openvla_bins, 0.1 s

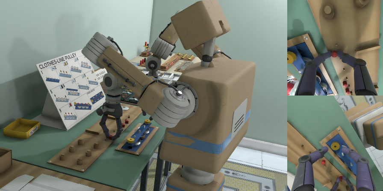R 19 86 1512, -9 94 32, 53 32 -79, 36, tips 0 -27 146, 0 26 147. L -135 163 1393, -9 94 32, -84 -25 49, 13, tips 0 13 145, 0 -16 146. Base. Camera 635, 9 -94 -32

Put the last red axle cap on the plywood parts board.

128 128 128 128 128 128 73 128 128 128 128 128 128 128 122 126 128 128 128 71 128 135 128 128 121 129 128 128 128
